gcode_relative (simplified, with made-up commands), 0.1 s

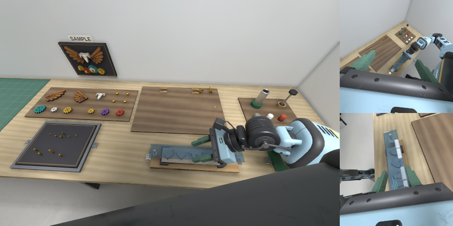R 350 -144 76, 19 71 -68, 97 -25 1, 50. L 401 59 529, 27 -72 -64, -94 -35 0, 110. Base. Head -11 51. Camera 176 -15 534, 62 -12 -78, -20 -98 0

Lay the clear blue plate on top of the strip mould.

T1 G91 G1 X0.2 Y0.7 Z-4.8 A0.0 B0.0 C0.0 S43.6
